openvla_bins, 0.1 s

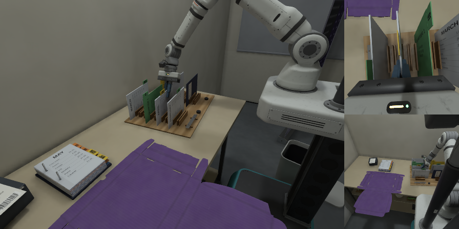R -29 -104 968, -15 98 13, -91 -19 36, 3. Base. Camera 535, -3 -86 -51

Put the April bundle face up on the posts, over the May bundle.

127 116 119 128 129 129 1 128 128 128
